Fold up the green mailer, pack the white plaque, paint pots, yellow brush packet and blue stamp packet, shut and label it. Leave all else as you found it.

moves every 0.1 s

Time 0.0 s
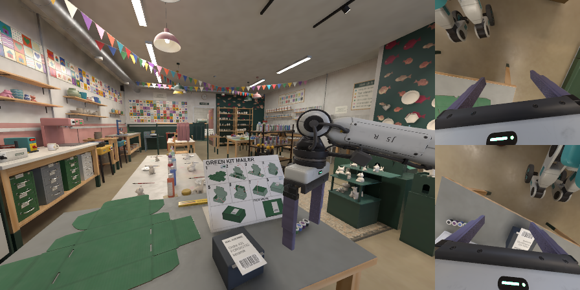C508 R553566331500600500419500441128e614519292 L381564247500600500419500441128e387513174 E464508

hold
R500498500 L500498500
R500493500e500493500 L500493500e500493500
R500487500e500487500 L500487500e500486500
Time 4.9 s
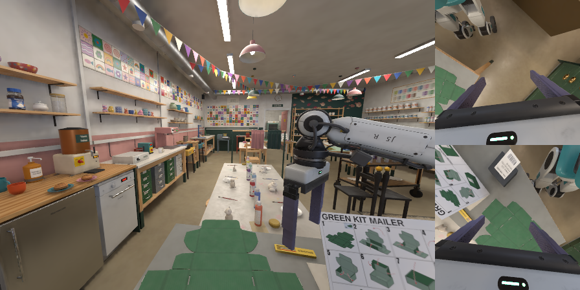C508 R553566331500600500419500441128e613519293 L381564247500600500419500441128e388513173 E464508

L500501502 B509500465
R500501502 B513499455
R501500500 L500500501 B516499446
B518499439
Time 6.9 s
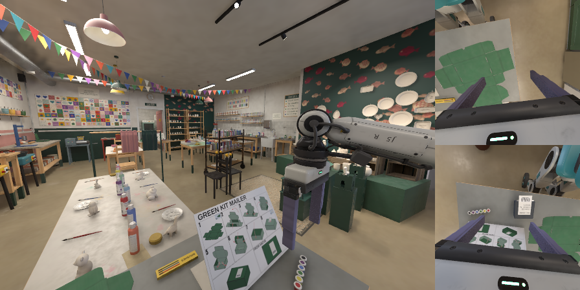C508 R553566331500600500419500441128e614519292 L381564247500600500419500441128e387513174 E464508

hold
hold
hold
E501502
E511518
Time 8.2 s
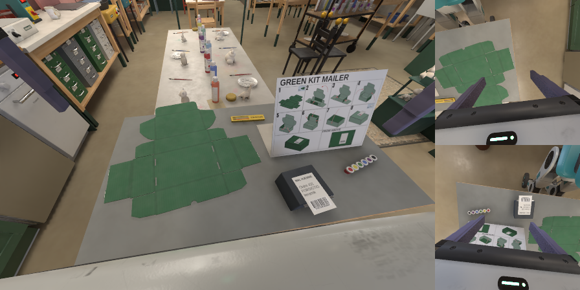C555 R598548297500600500401500489128e631501233 L406546309500600500401500488128e376495242 E493555

hold
hold
hold
hold
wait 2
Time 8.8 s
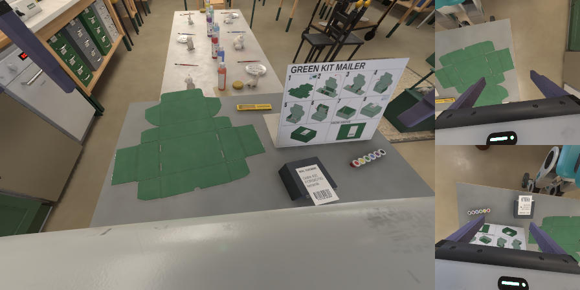C557 R600547295500600500400500491128e631500230 L409545312500600500400500491128e377494246 E495557

R497504500498503503460 L502505501499497497460
R494508501497506507460 L505510503499493493460
R491511502495510510460 L507514505498489490460
R489512502494512512460 L508516505498487488500
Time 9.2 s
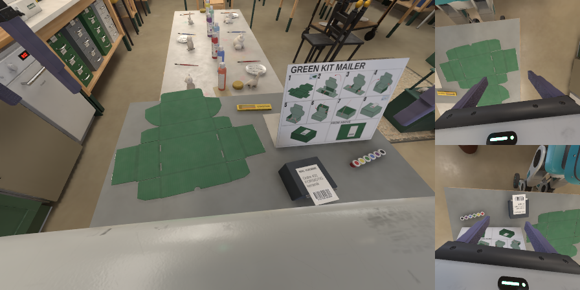C557 R597551296488599495401488503090e632502231 L411550314511599498403511479105e375497247 E495557

R488513503494512513460 L509517505498486487460
R487513504494512513460 L509516505498486488460
R486513504493512513460 L510514506497487488460e493516500
R485512504492512513460 L510513506497487488460e493517500
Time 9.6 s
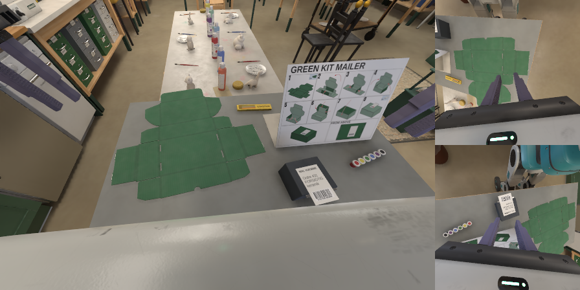C557 R592556297470595490406472520045e634508234 L415556316528596499411525461036e372503246 E495557

R483511506493512513460 L509513507497486488464
R482511506493511512477 L509511507497486487500
R480510508493511512500e502508506 L510511506496486487500
R478509509493512513500e502509506 L510510507496486488500
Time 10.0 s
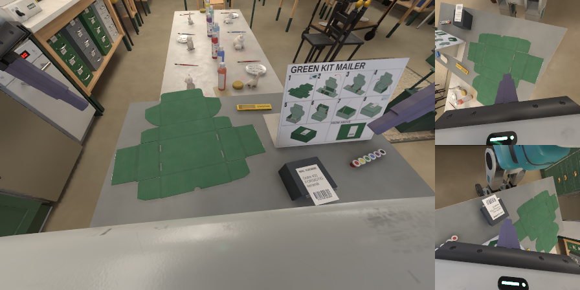C557 R584561300450586486418459540000e635513237 L419561318545589501427538442000e369509245 E495557

R477509509492512513500e503514506 L510509507497487488500
R476508510493511514500e502513507 L511508507497487488500
R474507512493511514500 L511507508496486488500
R472505513493511513500 L511506509496486487500
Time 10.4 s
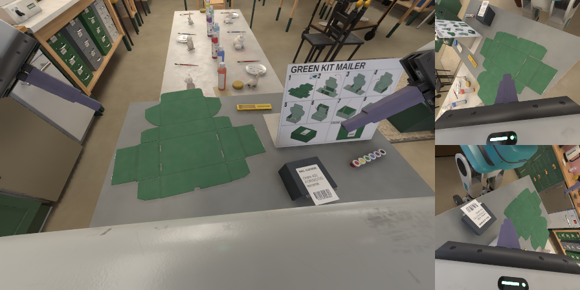C557 R572564305430570488438449560000e637519240 L424565322561579508452546425000e368514243 E495557

R471505513493511513500 L510506509496487487500e495515495
R470504513493512513500 L510505509496487488500
R470503514492512513500 L510505510496486488500
R470502514492512513500 L509505510496486488500
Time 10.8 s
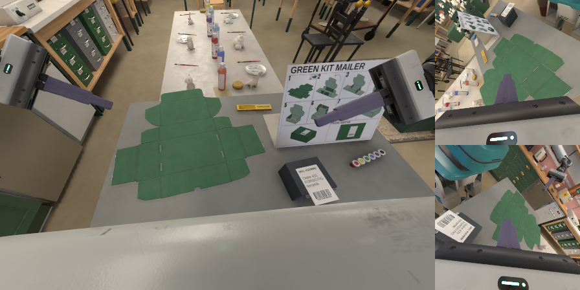C557 R560566310418556493457447573000e637526243 L428567326571568516473547416000e366520241 E495557

R471501514492512513500 L509505509496487488500
R471500514492512512500 L509504510496487488500
R472500514492512512500 L508505510495486488500
R473500514491512512500 L508505510495486488500
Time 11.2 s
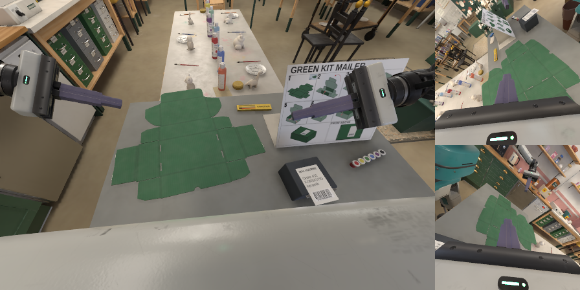C557 R546567317407537504484453587000e637533245 L432570331579555528503543410000e365523239 E495557

R475501514490512511500 L507506509495486489500
R477501514490511511500 L506506509495485489500
R478502514490511510500 L505507509495485490500
R479503513489512510500 L505508509494486490500
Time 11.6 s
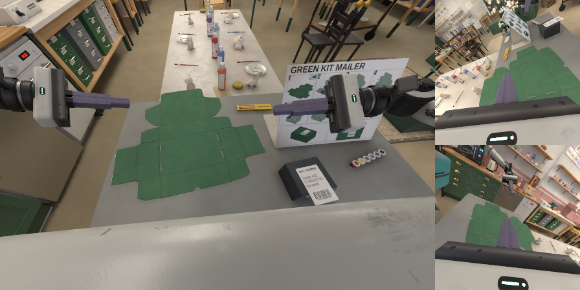C557 R537567322404525513503464593000e636541247 L435572334579546540526534410000e364527235 E495557

R481504512488512509500 L505508508494486490500
R483505512487511509500 L505509507494485490500
R484506511487511508500 L504509506494485491500
R485507511487511508500 L504510506493485491500
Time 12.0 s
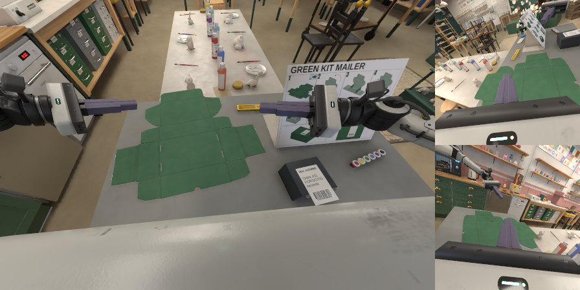C557 R529570328405516527525487596000e635547248 L437576338574538555552518417000e363529233 E495557

R486508510486510508500 L503509505493485492500
R486510510486510508500 L503510504493485492500
R487511509486510507500 L503509504493485492500
R487512508485509507500 L502509503492485492500
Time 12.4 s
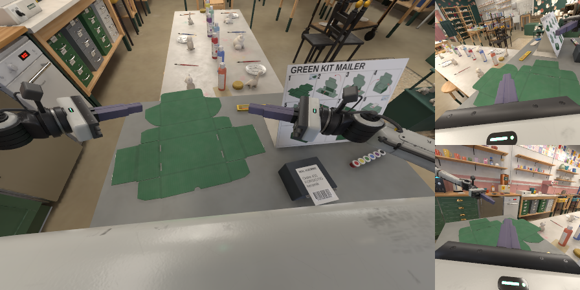C557 R523574331408512537538509592000e633554250 L438580340566537565569504428000e363531232 E495557

R488512508485509507500 L502507502492485492500
R488513508484508506500 L502506502492485492500
R488514507484508506500 L501505501492485493500
R487514507484508506500 L500504501492485493500
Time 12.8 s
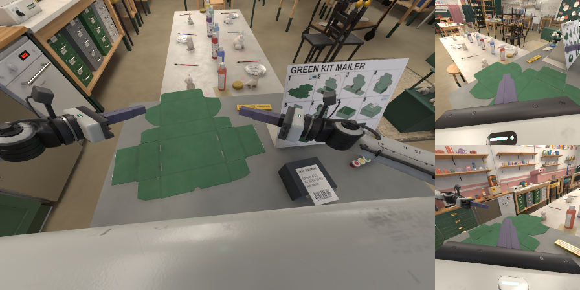C557 R517581335412513546547537580000e631558253 L439583340553538576584485449000e363528233 E495557

R487514506484507506500 L498504501492485493500e501495505
R488512507484507506500 L498505500492485493500e500501503
R489511507483507505500 L497504499492485493500e501502504
R490509508483508505500 L497501499492485493500e500503503
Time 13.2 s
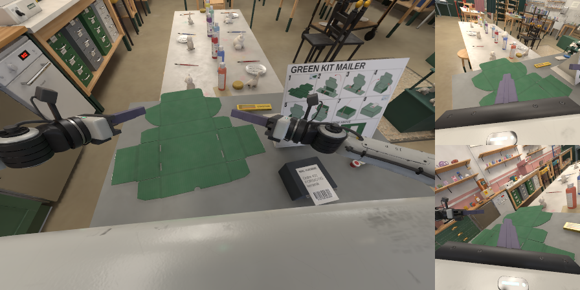C557 R512585339416518552551560562000e628558260 L438584340539543581591470472000e364526235 E495557

R492506509484508504500 L496501498491485493500
R494503510484508503500 L496502497491485493500e501502506
R498500511484509502500 L496501497491485493500e501505506
R501499511484510501500 L494502496490486493500e501506504
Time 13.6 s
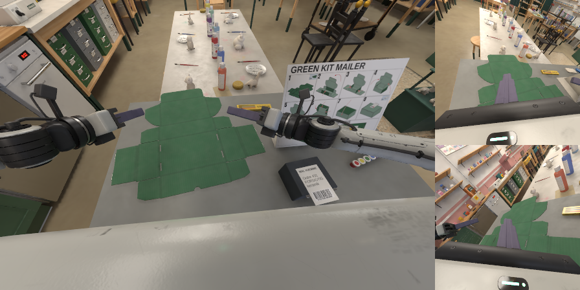C557 R510586342422525557554573542000e626552268 L436585339527550582591459495000e364528237 E495557

R504498509484511500500 L494501495490486494500e501501506
R506497507485511500500 L494501494490485494500e502495510
R508499505485511498500 L494502492490485494500e503492511
R509500503485511497500 L494502491490486494500
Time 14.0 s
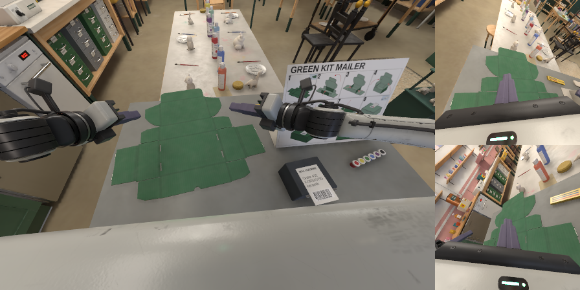C557 R512586346432539561559580514000e625543274 L433586336515560579585452521000e365527240 E495557

R511502499485511496500 L494503490490486495500
R512504495484510496500 L494503489489486495500
R513506493484510496500 L494503487489486495500
R512507490484510495500 L494503486489486495500
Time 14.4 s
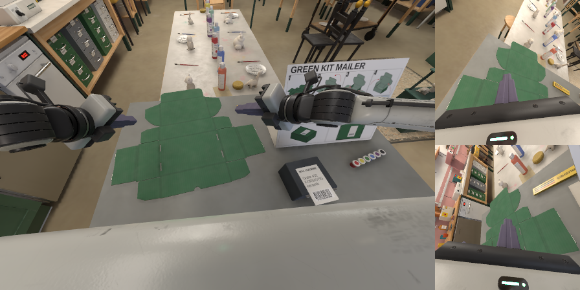C557 R518588344446560559564575483000e624536277 L430587331503573569572451549000e366524244 E495557

R513507488485509494500 L495503484489485495500
R514508487485509494500 L495504483489485495500
R514509486485510494500 L495504482489486495500
R514509485485510494500 L496504481488486495500
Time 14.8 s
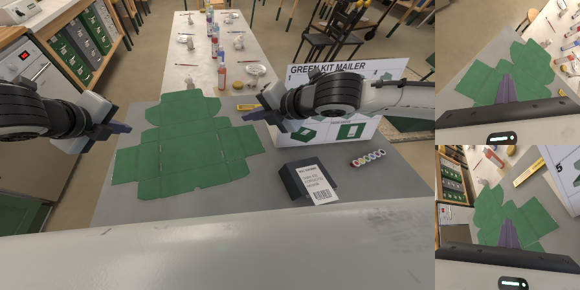C557 R523591338458574552565565461000e622532280 L428589324496582557558455568000e367521247 E495557

R514508484485510493500 L496504480488486496500
R514508484485510493500 L496505479489486496500
R512508483485510494500 L497505479489486496500
R512507483485511494500 L497505478488486496500e502494504
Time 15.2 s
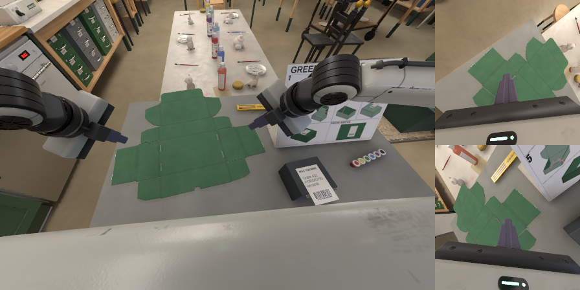C557 R530595330474589537562545436000e620529283 L427591314491592539536467587000e369520250 E495557

R511506484486512493500 L497505477488486496500e503493503
R509505484487512493500 L497506477488485496500
R508504484487512494500 L497506477489485496500
R507503485487512494500 L498506476489486497500
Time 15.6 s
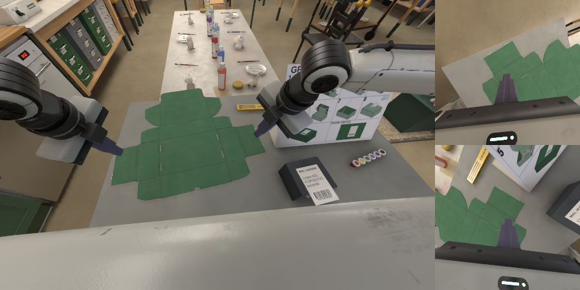C557 R534597323488597521552524418000e615527288 L426593303490597521514481597000e369518250 E495557

R505503485487513493500 L498506476488486497500
R503502485488513493500 L498505476488486497500
R501501485488513493500 L498505476489485497500
R500500485489513493500 L499504476489485497500
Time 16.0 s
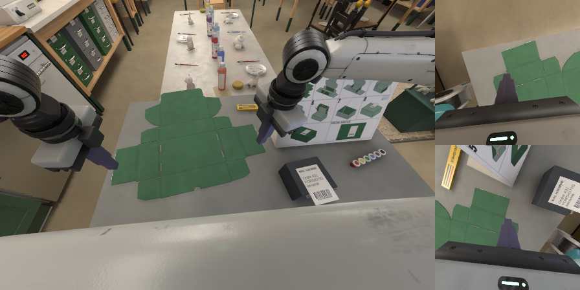C557 R535597316501600504536503407000e608525294 L425595293493600502491498600000e369519250 E495557

R499499486490511493500 L499504479489487498500
R498498488492509494500 L500503483491490499500
R498499492494507496500 L501502487494493499500
R499500495496504497500 L500500492496496499500
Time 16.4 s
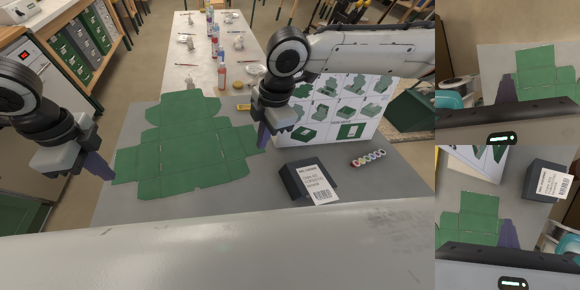C557 R534597312509599492523491403000e601524298 L425596286495599489478509597000e368520249 E495557

L500500496498498500500
R500500499500501500500
L500500500500500500500
hold
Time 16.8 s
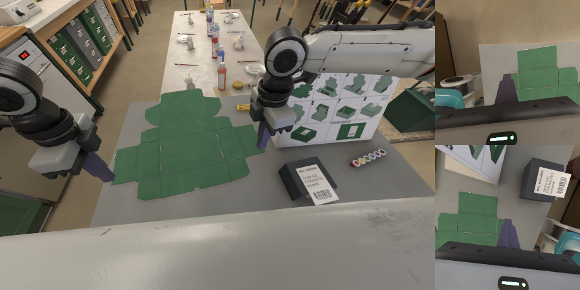C557 R534597311509599492522490403000e601524299 L425596285495599488477511597000e368520249 E495557

hold
hold
R499523497493500498500 L502523497493500498500e504502511
R499546493486500497500 L504546494487499497500
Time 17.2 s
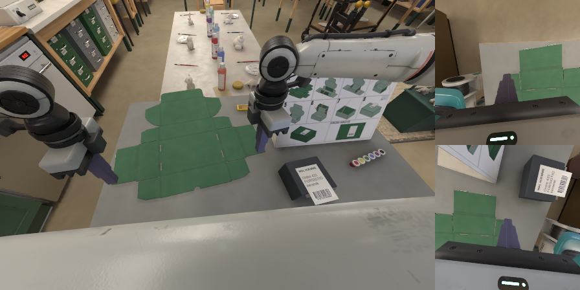C557 R534603311511598485522483404000e599526300 L425603285497598481477518596000e369520251 E495557

R499555493484500496500 L504554494484499496500
R499550493486500497500 L504550494486500496500
R499541494492500498500 L503541495492500498500
R499531498e492514502 L502531499e507510512
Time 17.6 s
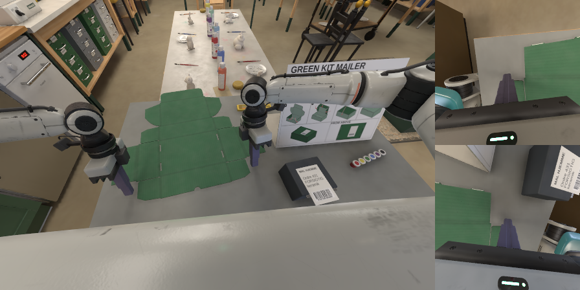C557 R534623308515593468521465409000e592539304 L427623282501593464477535591000e374528262 E495557

R495517499e494505502 L505517501
R492506498 L508505502
R494498499 L507498502
R495494499 L504494501
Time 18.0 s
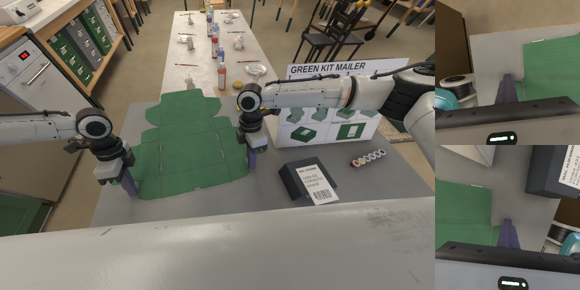C557 R532626308516594469520466408000e589541304 L428626283500594465477534591000e375529265 E495557

R494487499500500502500 L505487502501500498500
R493481498500501503500 L506481502
R488475497499501504500 L511475503501499496500
R482471496498500505500 L517471504501499495500
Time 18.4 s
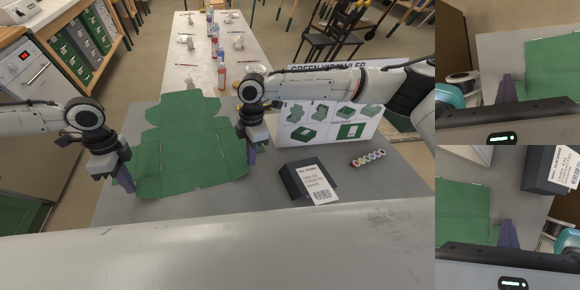C557 R530617307513594468521466408000e590538305 L431617283503594465477535591000e374527263 E495557

R473471494499500505500 L526471507502499495500
R466475492499501505500e485489506 L533475508502499495500e511487513
R461484491 L538484509501500496500e516490521
R460494491 L540493510e521496527
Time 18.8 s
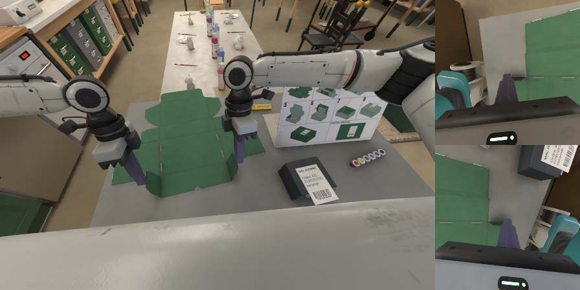C557 R515607304509594467522465409000e583534308 L445607287507594467478534591000e378522269 E495557

R461504491500500503500 L540504510500499497500e521502526
R464514492499501505500 L537514509501499495500
R469523493498502508500 L530523507502499493500
R477529495498502509500 L522528505502498491500
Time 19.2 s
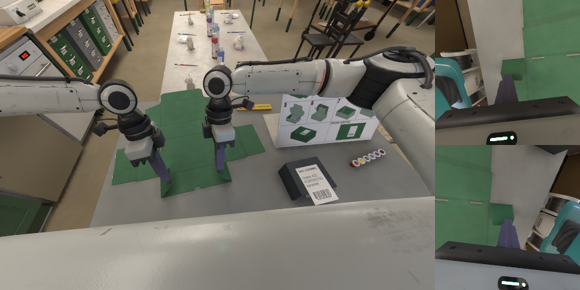C557 R500612300499593464524466409000e573538310 L460612291516594469480534592000e386525278 E495557

R488531498499502508500 L512531503502498492500
R493528498499502507500 L506529501502498493500
R497520499499501504500 L502519501
R500513500 L500512500
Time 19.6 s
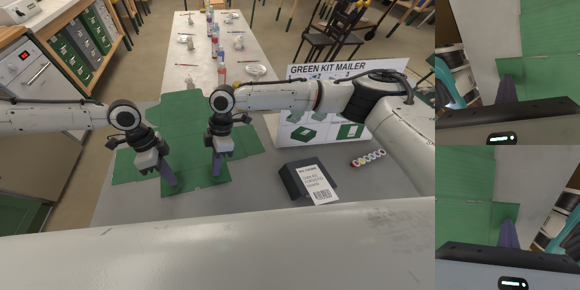C557 R498623299491592463524466409000e575546308 L463623291524593471481534592000e385532277 E495557

R500507501 L500507500
R500499501501500500500 L500501500e500496501
R499481504506500499500 L500489502502500501500
R499464511511500499500e503470504 L498476505505500503500
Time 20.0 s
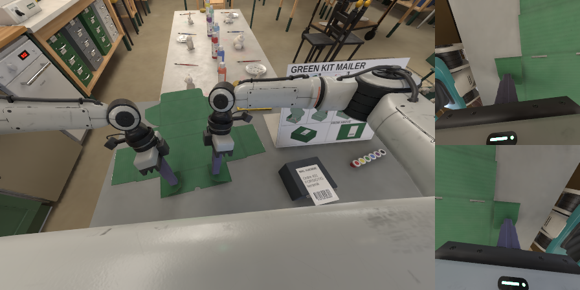C557 R498618300492594468524471408000e576545308 L462620291523593473480532593000e385531277 E495557

R499465528514500499500 L494468515508500505500
R500478545515501498500 L488469526510500506500
R504492553515501498500 L480481536509500506500
R511502555514500499500 L472495541508500506500e499491498
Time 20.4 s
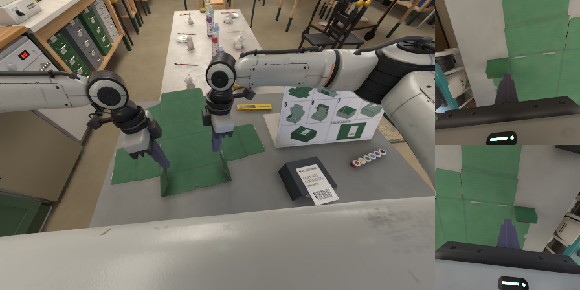C557 R498610317494599487523489403000e575534309 L457610301516598485478518596000e384523275 E495557

R518508554514500499500 L463503536509500507500e493494492
R522510554515500498500 L457506528511499507500e487498485
R524510553515500498500 L453508522511499507500e484501481
R524509553515500499500 L452508521510500506500e485500480
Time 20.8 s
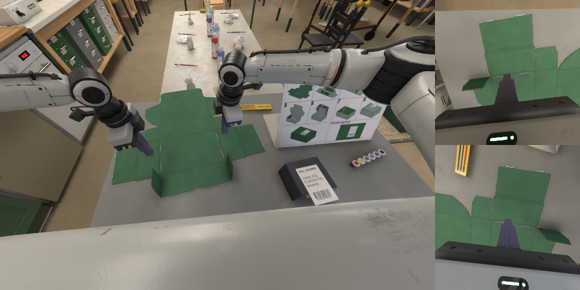C557 R509615343496599511523511403000e579534309 L437613316506600501477500597000e380522270 E495557

R525511554515501499500e509501498 L451508521509500506500e493500488
R524510553515501499500 L451507521510500507500e486504480
R521510548514500498500 L451507521510500506500e485507478
R518513540512500498500 L451508520510500506500e489507482
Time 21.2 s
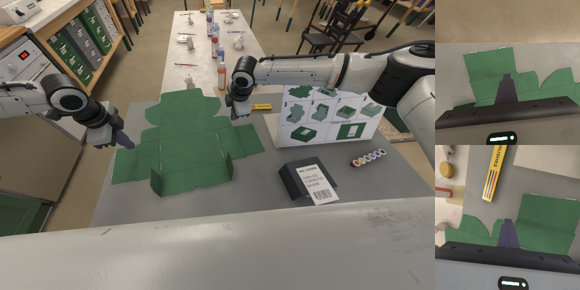C557 R517618363498596529523528407000e582535308 L418615324498599513477487596000e373523261 E495557

R510518524 L451508521510499507500
R502522508 L452508520510499507500
R496515501501500501500 L457507518508500506500
R493506499 L464505515507500504500
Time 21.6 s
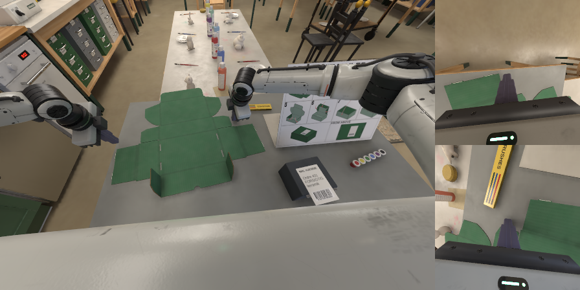C557 R519626369499594535523534409000e581539308 L396619333488595527479471593000e370526255 E495557

R482501495 L475503510505500503500
R471500492 L485502506503500502500
R464500491 L493502503502500501500
R463500491
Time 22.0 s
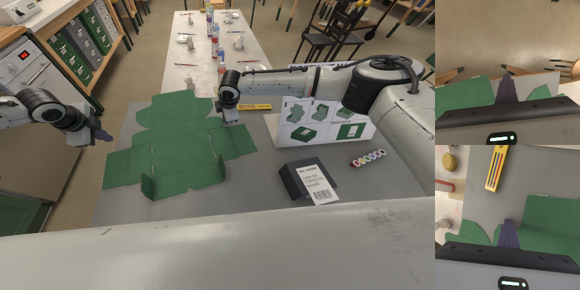C557 R507626366499594535523534409000e573540309 L390620336486594532480466592000e369528252 E495557

R467500492e471499504 L500500500
R472500493e477498502
R480500495e483501501
R488500497
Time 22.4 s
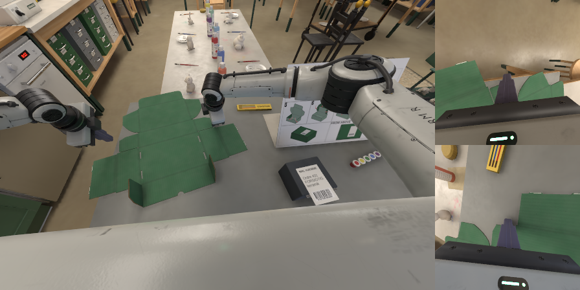C557 R496626363499594535523534409000e563541310 L390620336486594532480466592000e369528252 E495557

R495500499500500500500
R498500500
hold
hold
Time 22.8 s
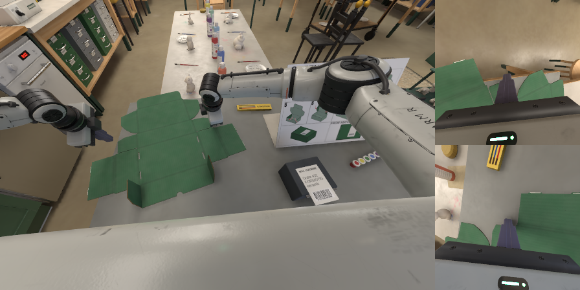C557 R495626363499594535523534409000e561541310 L390620336486594532480466592000e369528252 E495557

R500500509500494500500 L502506496500497500500
R501499517500489500500 L504511491500493500500
R501500514500492500500 L504514489500492500500
L505513491500493500500
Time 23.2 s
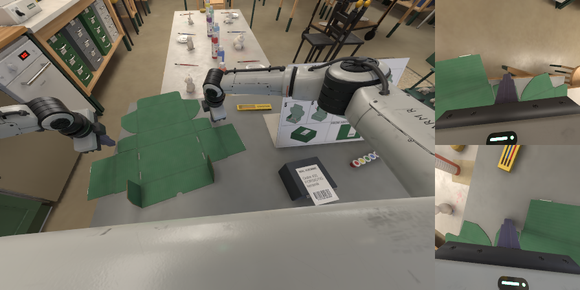C557 R495626368495594534532534412000e561542310 L391625332483594530471466589000e369529253 E495557

R495500498 L507509496
R491500496 L509503501
R493498497 L507498502500500500500
R496493499 L504494502
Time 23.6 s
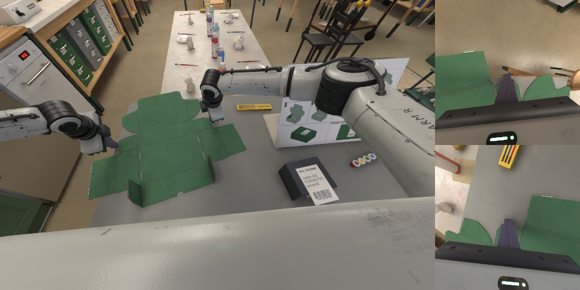C557 R494626368496594535532534412000e560542310 L393626332481594530469466589000e370530255 E495557

R495487497 L505487504500502499500e500492499
R494482494499501502500 L505481505501503498500
R489476490499502504500 L509475509501504496500
R483471488499502505500e501484501 L515471512502504495500
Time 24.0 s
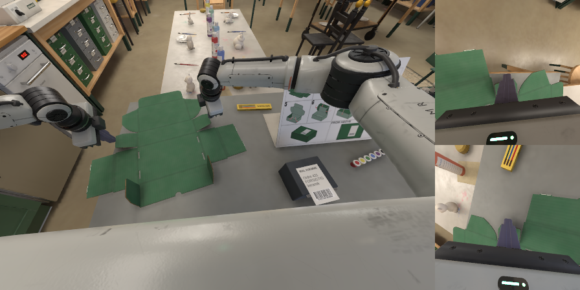C557 R492616366495594535529535411000e561538311 L395616334485594531472466590000e369526254 E495557

R475472485498502505500e492483501 L523470515502505495500
R468477483498503504500e484489500 L530475516501505496500
R462486482498503503500e475495499 L535484516501504497500
R460495483499502502500 L538493515501504498500
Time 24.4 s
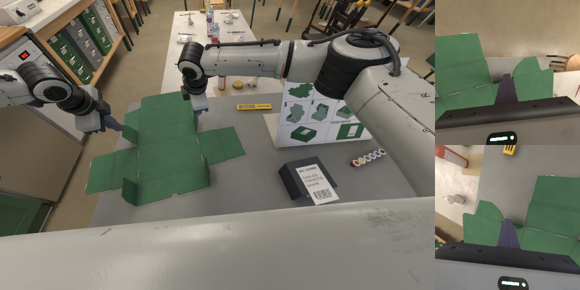C557 R480607360491594534524535410000e555532311 L406607339490594533475466591000e372522258 E495557

R461506486498502502500 L538504514501503497500
R464515488498501504500 L535514512501503495500
R470524491497500507500 L529524509501502493500
R477530493497499508500 L521531507502502492500
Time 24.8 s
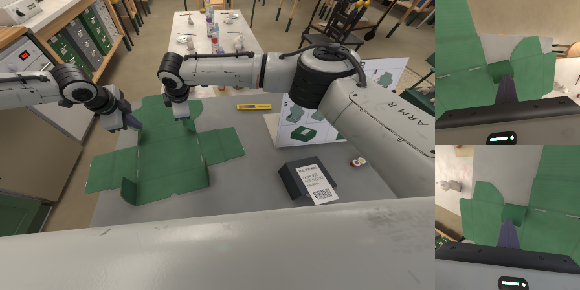C557 R462611355483593532520535409000e544536309 L424611345501593536476465591000e376524267 E495557

R488533496497498508500 L510534504502501492500e500514502
R496532500498498507500 L503532502501501493500
R499521500 L503519501501501496500
R500513500 L501512500
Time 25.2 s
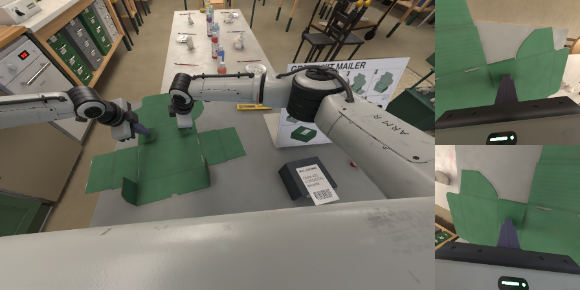C557 R461623354475592530519535408000e546545308 L425623345508592537475466591000e376529267 E495557

R499507500 L499507500
R500501499499501500500 L499502500500499500500
R500492498498505500500 L499495499498496498500
R501481496497509500500 L500488498496492497500
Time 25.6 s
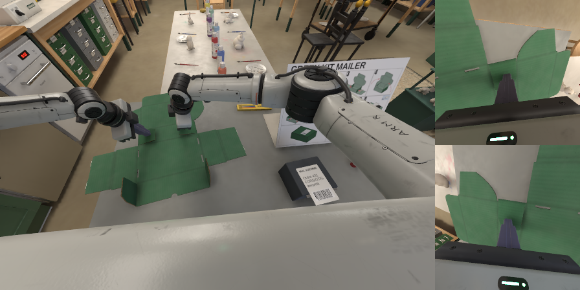C557 R461621353477593529515533407000e546545308 L425622345509593536470468590000e376530267 E495557

R502471490496513501500e500480503 L501480498495487495500
R505469484496516500500 L502476496494485494500
R506479478495517500500 L502478493494484494500
R506492473495518500500 L503483489494483494500
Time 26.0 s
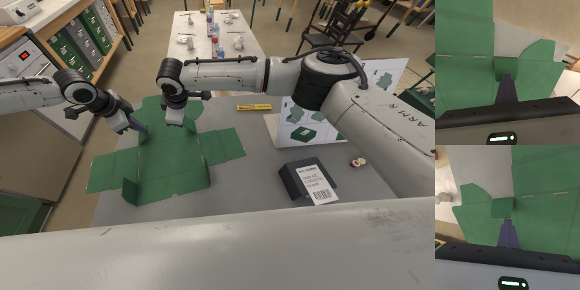C557 R463611346483595528492527404000e546538309 L426613342509595530448479583000e376527266 E495557

R508498468495518500500 L505488485493483494500
R509500462495518501500 L506493482493483494500
R511501460494518501500 L508498478493484494500
R511502460494518500500e502499500 L509500477493484493500e497497494
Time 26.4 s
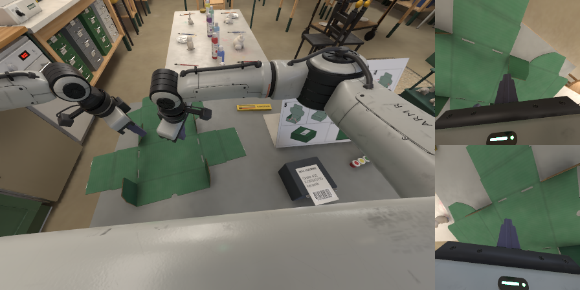C557 R467611329489596524466519408000e549538310 L429610334512597523427493568000e375526264 E495557

R510502460494517500500e499500500 L512502479493483493500
R510501460495517500500e500501500 L515503484494483494500
R510501460494518500500e500502500 L517505490493484494500
R510501461494518500500e497506499 L519505496493484493500
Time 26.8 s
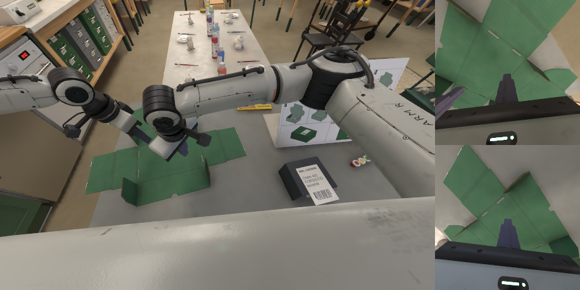C557 R471611314494598520445514417000e549538310 L435611328515597517414504550000e375525264 E495557

R510501461494518500500e498507499 L522506500494483493500
R510501460494518500500e498506499 L524507501494483494500
R510502459494518500500e497506499 L525508502493484494500
R509501460495518501500e498507499 L525507503494484493500
